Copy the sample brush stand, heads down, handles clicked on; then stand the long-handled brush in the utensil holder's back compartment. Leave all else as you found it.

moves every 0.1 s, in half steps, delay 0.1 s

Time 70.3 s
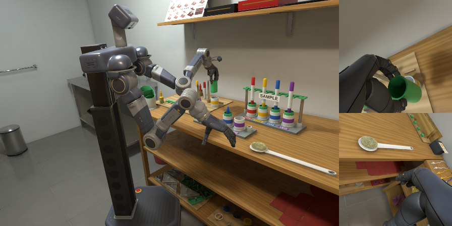C521 R539616458500600500600500491096t515488623i521606624m504606625r487607622l472604602e469620488 L571592631500600501437501422043t515483624i524425625m507426625r490457556l478459551e508578560

L528490398498522501500e475494462
L526490397500522500500
L521490396499522498500
L517490398497522499500
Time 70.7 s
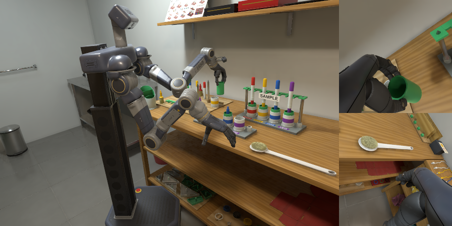C521 R539616458500600500600500491096t515488623i521606624m504606625r487607622l472604602e470620488 L578590608500600501425500434043t515483624i524425625m507426625r490457556l478459551e502578552

L515490396498520501500
L515490396500520500500e474490471
L514490395500522500500e476486472
L514490395500522500500e480486477
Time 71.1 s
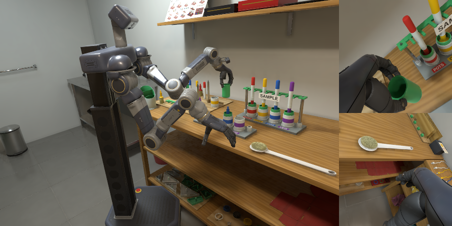C521 R539616458500600500600500491096t515488623i521606624m504606625r487607622l472604602e469620488 L581588585500600500415500447043t515483624i524425625m507426625r490457556l478459551e496576545

L513494397500520500500e483488480
L513498397497518499500e486488483
L513504397497514499500e489490487
L514516399499512498500e490494489
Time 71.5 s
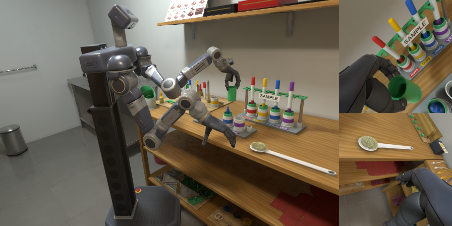C521 R539616458500600500600500491096t515488623i521606624m504606625r487607622l472604602e469620488 L584588562500600500409500459043t515483624i524425625m507426625r490457556l478459551e492574542

L513534410500510500500
L509554430498506501500
L506562454497504499500
L501556479
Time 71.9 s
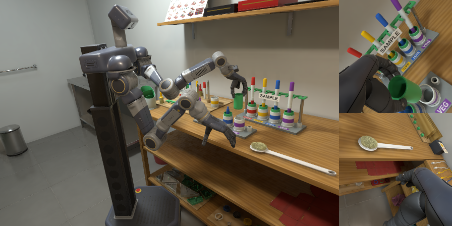C521 R539616458500600500600500491096t515488623i521606624m504606625r487607622l472604602e470620488 L587597543499600500406500465043t515483624i524425625m507426625r490457556l478459551e490577541

L499538496
L497516503
L497502503
hold
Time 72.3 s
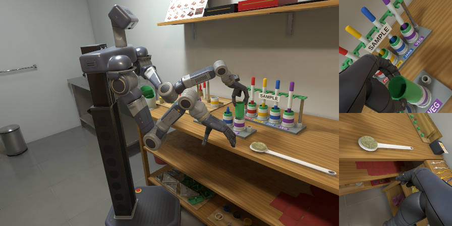C521 R539616458500600500600500491096t515488623i521606624m504606625r487607622l472604602e470620488 L587604541500600500406500466043t515483624i524425625m507426625r490457556l478459551e489580542

hold
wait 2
L498498507
hold
hold
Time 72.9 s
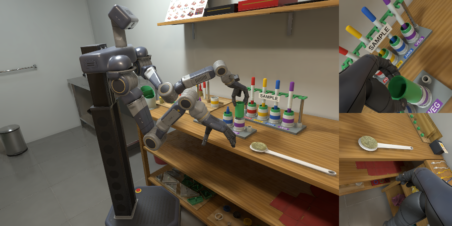C521 R539616458500600500600500491096t515488623i521606624m504606625r487607622l472604602e470620488 L587604542500600500406500466043t515483624i524425625m507426625r490457556l478459551e489580542

hold
L499506504502500499500
L500516506506500498500
L499518504
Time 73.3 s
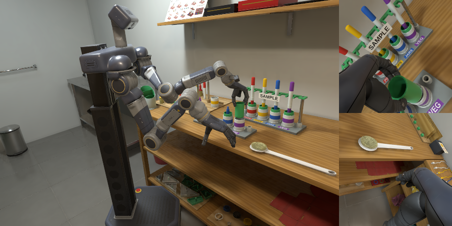C521 R539616458500600500600500491096t515488623i521606624m504606625r487607622l472604602e470620488 L587606542501600502406501466043t515483624i524425625m507426625r490457556l478459551e489581542

L499518503
L499524503
L499532503
L497538503e493512504
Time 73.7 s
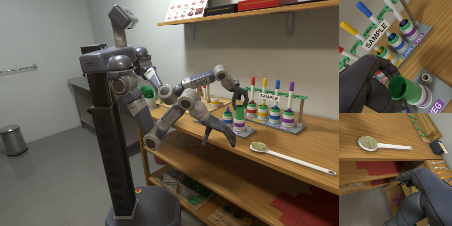C521 R539616458500600500600500491096t515488623i521606624m504606625r487607622l472604602e470620488 L588611543501600502406502466043t515483624i524425625m507426625r490457556l478459551e488584544

L497540503
L498540501
L499540503
L499530503
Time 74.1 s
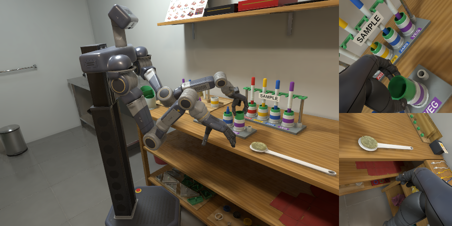C521 R539616458500600500600500491096t515488623i521606624m504606625r487607622l472604602e469620488 L588620543501600502406502466043t515483624i524425625m507426625r490457556l478459551e486587545

L497522503
hold
hold
L498498501
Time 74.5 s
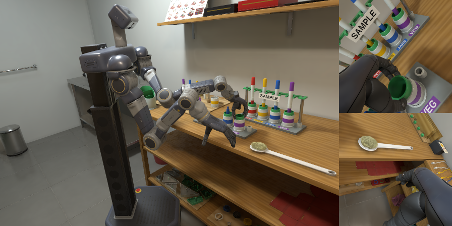C521 R539616458500600500600500491096t515488623i521606624m504606625r487607622l472604602e469620488 L588623543501600502406502466043t515483624i524425625m507426625r490457556l478459551e486589546

hold
Lt502486498i498508499m500507498
Lt501495500i499503500m500502500
Lt500501500i500499500m500499500
L499496503t499502500i501498500m500498500
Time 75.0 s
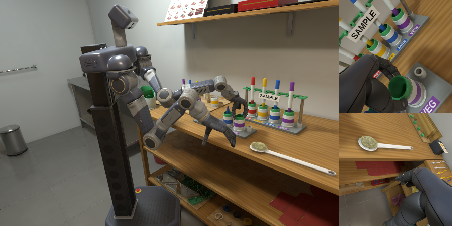C521 R539616458500600500600500491096t515488623i521606624m504606625r487607622l472604602e469620488 L588623543501600502406502466045t516485625i524424626m507425626r490457556l478459551e486589546

Lt499503500i500497500m500496500
Lt500504500i500496500m500496500
L496492501t500510500i500489500m500488500r500502504l500500503
L497470503t500510500i500488500m500488500l500501503
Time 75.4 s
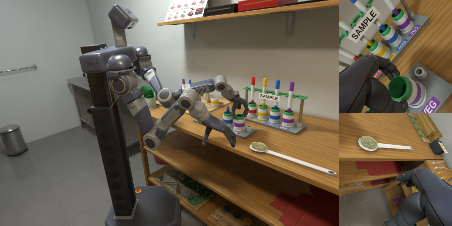C521 R539616458500600500600500491096t515488623i521606624m504606625r487607622l472604602e469620488 L588623543501600502406502466057t515490625i524418626m507419626r490457556l478459551e486588545

L496448508t500507500r500502507l501502506
L494434533500502500500r500500504l500501503
L491430562500506500500i499499500r500500502e508482493
L487444590498508501500r500500502l500500502e508490498
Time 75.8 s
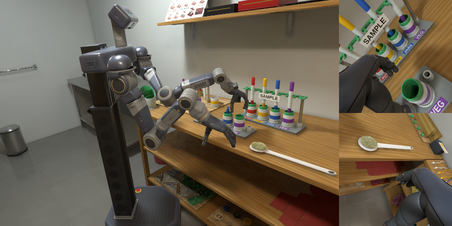C521 R539616458500600500600500491096t515488623i521606624m504606625r487607622l472604602e469620488 L587610549501600502405502468072t515497625i524410626m507410626r490459562l478460556e487585544

L483466604498512501500e511502509
L483482611500514500500r500500502e516508518
L486488612500516500500r500500502l501500501e524506522
L486490612500516500500l501500501e531502526
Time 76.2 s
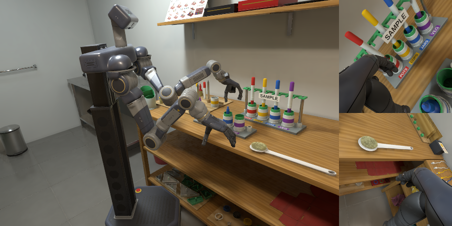C521 R539616458500600500600500491096t515488623i521606624m504606625r487607622l472604602e469620488 L584604572501600501403502477073t515497625i523409626m507410626r490459565l478460558e490586547

L484492612500516500500r500501501e538500532
L482492613500516500500e544496538
L484492612500518500500e550492545
L483492611500518500500e555488552
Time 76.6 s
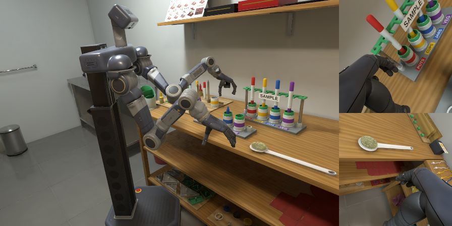C521 R539616458500600500600500491096t515488623i521606624m504606625r487607622l472604602e469619488 L581603597501600501401501490073t515497625i523409626m507410626r490460566l479460559e500585554

L483492611500516500500e557486559
L483492611500516500500e558482570
L484494612500516500500e554480575
L483498611500516500500e550480583
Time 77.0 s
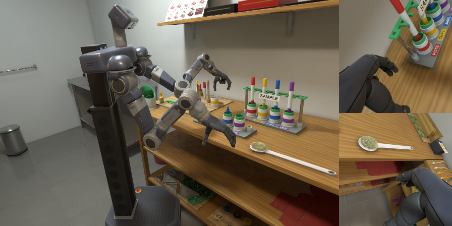C521 R539616458500600500600500491096t515488623i521606624m504606625r487607622l472604602e469619488 L578601621501600500400501502073t515497625i523409626m507410626r490460566l479460559e512582568

L483504611498516501500e543484589
L484516608498516501500e534488592
L484530602500514500500e522496587
L487554582502510499500e507512567
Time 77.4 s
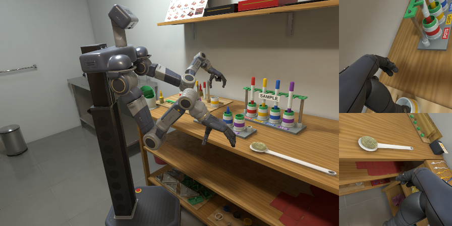C521 R539616459500600500600500491096t515488623i521606624m504606625r487607622l472604602e469619488 L576605645500600499401501514073t515497625i523409626m507410626r490460566l479460559e519579588

L489570558500506500500
L495566529
L496552508
L497528499502500499500
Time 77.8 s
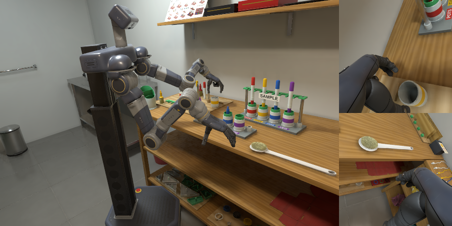C521 R539616459500600500600500491096t515488623i521606624m504606625r487607622l472604602e469620488 L574619653500600499401500517073t515497625i523409626m507410626r490460566l479460559e518584594

hold
hold
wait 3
L499498496
hold
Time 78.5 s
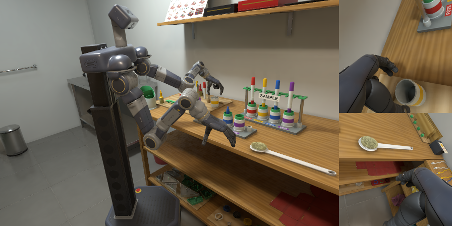C521 R539616459500600500600500491096t515488623i521606624m504606625r487607622l472604602e469620488 L574620653500600500401500517073t515497625i523409626m507410626r490460566l479460559e517585594

hold
L497500499
hold
hold
L498520501
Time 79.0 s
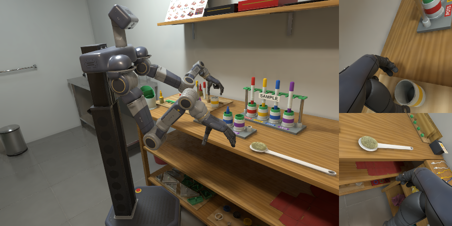C521 R539616459500600500600500491096t515488623i521606624m504606625r487607622l472604602e469620488 L575620652500600500401500517073t515497625i523409626m507410626r490460566l479460559e517585594

L496542501
L496548501e491516499
L498538501500500500500
L497520499
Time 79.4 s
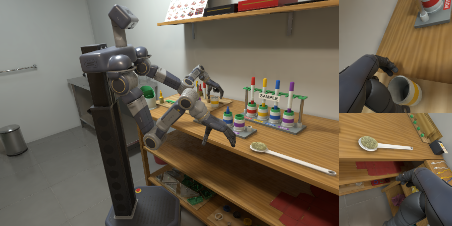C521 R539616459500600500600500491096t515488623i521606624m504606625r487607622l472604602e469620488 L574630652500600500401500517073t515497625i523409626m507410626r490460566l479460559e516589593

L498504501
L498498501
hold
Lt500496500i500502500m500504500
Lt500489500i500510500m500512500
Lt500489500i500510500m500512500
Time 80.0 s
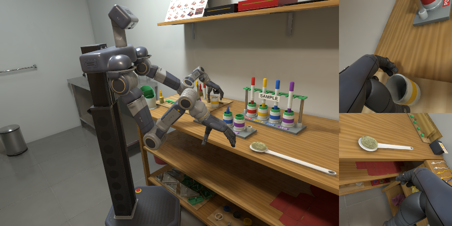C521 R539616459500600500600500491096t515488623i521606624m504606625r487607622l472604602e469620488 L574630653500600500401500517069t515495625i523411626m507412626r490460566l479460559e515589594

Lt500489500i500510500m500511500
Lt500501500i500499500m500501500
Lt500495500i500500499m500503499r500500499
Lt500487499i500504499m499506498r500500497l500500498
Lt501482497i500507499m499508497
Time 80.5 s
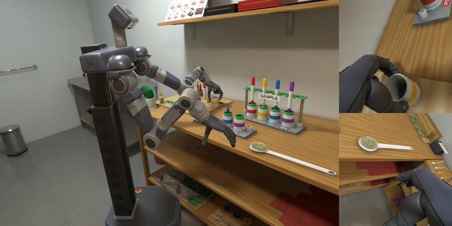C521 R539616459500600500600500491096t515488623i521606624m504606625r487607622l472604602e469620488 L574630653500600500401500517054t515489625i523419625m507420626r490460565l479460559e515589594

L497496497t501484498m500509498r500500497l501500497
L496480487t501482497i499509499m500512497r500500497
L495464470t500483498m500512498r500500497l501499498
L492464442500498500500r500500497l500500498
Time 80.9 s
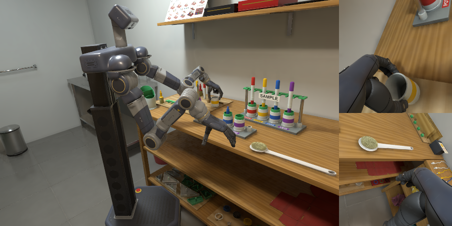C521 R539616459500600500600500491096t515488623i521606624m504606625r487607622l472604602e469620488 L574628651500600500401500517051t515487624i524420625m506421625r490460561l479460556e515589591

L488472416500496500500r500500497l500500498e480506426
L485480402500494500500e470510415
L484484398500494500500t500482497r500499498l500499498e460514416
L485488400501494502500e453514420
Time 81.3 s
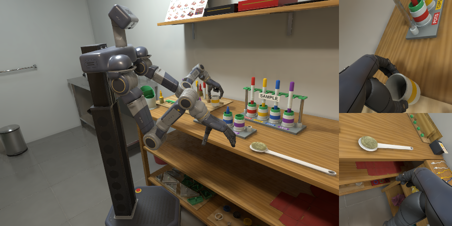C521 R539616458500600500600500491096t515488623i521606624m504606625r487607622l472604602e469620488 L571622632501600500401501513051t515487625i523421625m506421626r490460558l479460553e508591573

L485488400501492502500e448510424
L485488400498492501500r499499499l500499499e446508429
L486486399498494501500e443506434
L486486399500494500500e439504440
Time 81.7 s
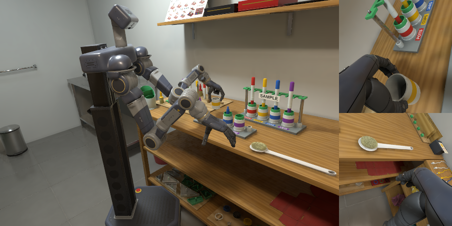C521 R539616458500600500600500491096t515488623i521606624m504606625r487607622l472604602e469620488 L568620610500600500400500508051t515487624i523421625m506421626r490459557l478459552e496593557

L485488400500492500500r500498499e436504445
L485490400500492500500e436502451
L485494402500494500500e436500458
L487504408498494501500
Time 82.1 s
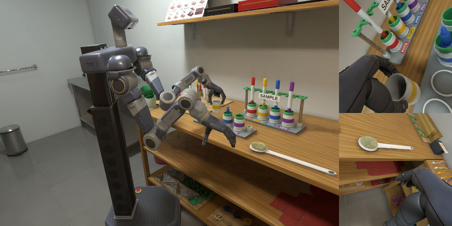C521 R539616458500600500600500491096t515488623i521606624m504606625r487607622l472604602e470620488 L565617588501600500400500502051t515487624i523421625m506421626r490457556l478458551e481594546

L488518418
L490528444
L493532473500500500500
L497522490
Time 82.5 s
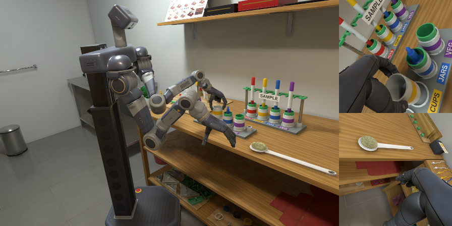C521 R539616458500600500600500491096t515488623i521606624m504606625r487607622l472604602e470620488 L563622572500600500400500500051t515487624i523421625m506421626r490457556l478458551e471597544

hold
hold
hold
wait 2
L499498504
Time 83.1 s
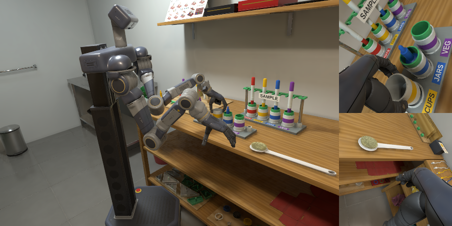C521 R539616458500600500600500491096t515488623i521606624m504606625r487607622l472604602e470620488 L563624571500600500400500500051t515487624i523421625m506421626r490457556l478458551e470597545

hold
hold
hold
L496508501502500499500
L495514504503498497500
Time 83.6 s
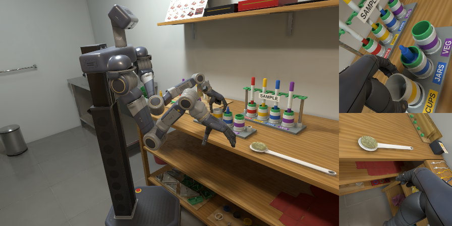C521 R539616458500600500600500491096t515488623i521606624m504606625r487607622l472604602e470620488 L563624572500600500400500500051t515487624i523421625m506421626r490457556l478458551e470598545

L495516504
L497514503
L498512501
L498510501
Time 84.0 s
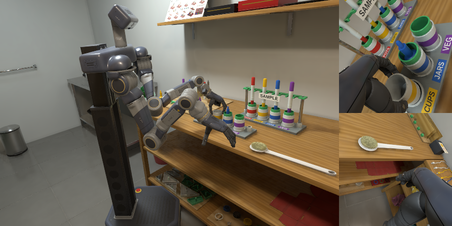C521 R539616458500600500600500491096t515488623i521606624m504606625r487607622l472604602e470620488 L562627572501600501400502499051t515487624i523421625m506421626r490457556l478458551e468600546

hold
hold
hold
hold
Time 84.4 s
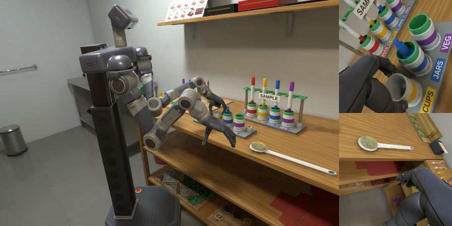C521 R539616458500600500600500491096t515488623i521606624m504606625r487607622l472604602e470620488 L562629572501600501400501499051t515487624i523421625m506421626r490457556l478458551e467600546

Lt500486499i499506500m500508499
L499498503t500495500i500502500m500503500
Lt500501500i500499500m500499500
L498496501t500502500i500498500m500498500
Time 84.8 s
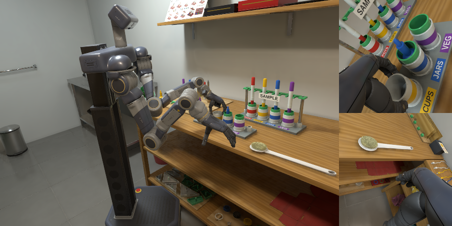C521 R539616458500600500600500491096t515488623i521606624m504606625r487607622l472604602e470620488 L562629572501600501400501499053t515489624i524420625m506421626r490457556l478458551e467600546

L498496501t500503500i500497500m500497500
L498492501t500504500i500496500m500496500
L499472503t500507500i500492500m500491499r500502504l501502502e513482489
L496448506i500493500r500501504l501503503e522472483
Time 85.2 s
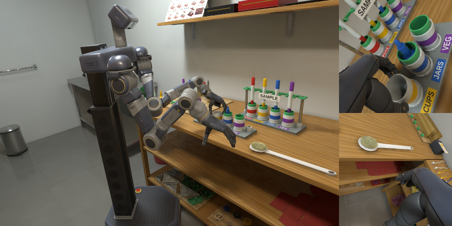C521 R539616458500600500600500491096t515488623i521606624m504606625r487607622l472604602e470620488 L562626572501600501400501499064t515494624i524415625m506415626r490458557l478459552e468599545

L485432524500498500500t500503500r500502507l500502506e524470484
L469428548500494500500
L453444570498486501500r500500503l500500503
L443466584498478501500r500500502l501500502
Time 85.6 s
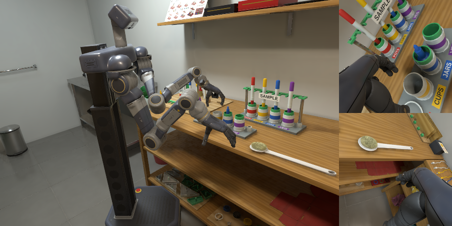C521 R539616458500600500600500491096t515488623i521606624m504606625r487607622l472604602e469620488 L557612581502600501400502494071t515497624i524410625m506410625r490460564l478461557e473594543

L439482591501472502500r500500502
L438490594501468502500l500500502e510502505
L438494596500464500500r500500501l500500501e514500506
L440496595500462500500e522500510
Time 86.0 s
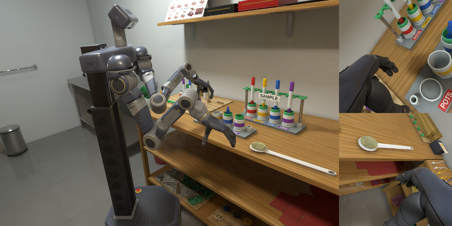C521 R539616458500600500600500491096t515488623i521606624m504606625r487607622l472604602e469620488 L544609601501600501405501470071t515497624i524410625m506410625r490460566l478461560e475595544

L443498596501462502500e533500517
L448496601501462502500e545498523
L453496603500464500500e559494532
L460496603500464500500
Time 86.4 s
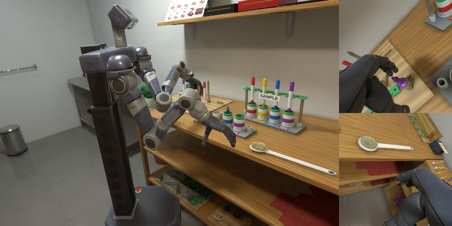C521 R539616458500600500600500491096t515488623i521606624m504606625r487607622l472604602e470620488 L533608623500600501417501445071t515497624i524410625m506410625r490460566l479461560e485594549

L467496605500462500500
L472496608500462500500
L476496609500462500500e571482563
L483496611501464502500e568478568
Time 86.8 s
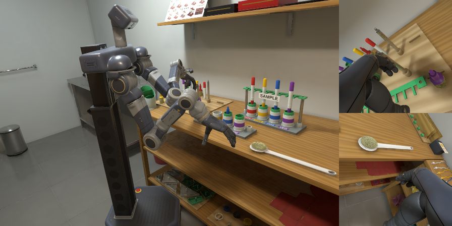C521 R539616458500600500600500491096t515488623i521606624m504606625r487607622l472604602e470620488 L527608647500600500436500423071t515497624i524410625m506410625r490460566l479461560e501591561

L489496611500464500500e561478573
L494496611502462499500e554478575
L498496612502462499500e546478578
L502496611502464499500e538476580
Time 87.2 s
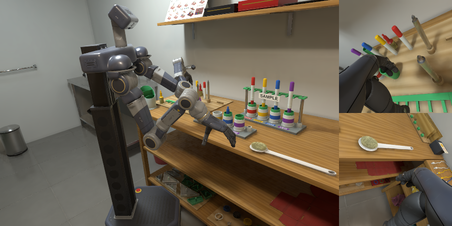C521 R539616459500600500600500491096t515488623i521606624m504606625r487607622l472604602e470620488 L526607671500600500460499408071t515497624i524410625m506410625r490460566l479461560e514586578

L504498610502468499500e531476583
L503504608502472499500e523480583
L503518600502480499500e513490578
L503532587502488499500e503498568
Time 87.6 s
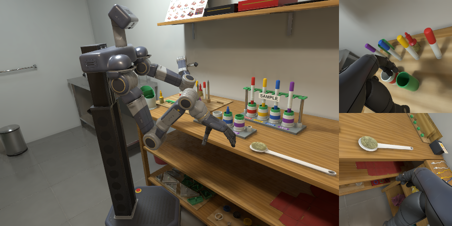C521 R539616459500600500600500491096t515488623i521606624m504606625r487607622l472604602e469620488 L527609695499600500480499402071t515497624i524410625m506410625r490460566l479461560e520581597

L501542554502494499500
L501544523
L501528502
hold
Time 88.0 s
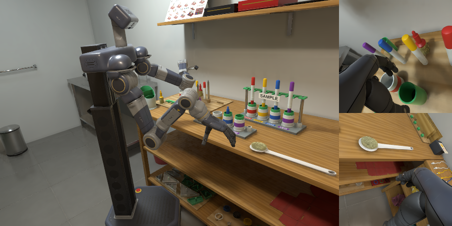C521 R539616459500600500600500491096t515488623i521606624m504606625r487607622l472604602e469619488 L527617703500600500482500402071t515497624i524410625m506410625r490460566l479461560e518584602

hold
hold
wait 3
L499498496
hold
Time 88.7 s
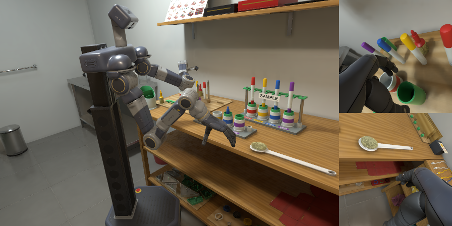C521 R539616459500600500600500491096t515488623i521606624m504606625r487607622l472604602e469619488 L527617702500600500482500402071t515497624i524410625m506410625r490460566l479461560e518584602

hold
hold
L496520499t500498500i500501500m500501500
L494542500497498499500t501493500i500504500m500504500r500500499l500500499
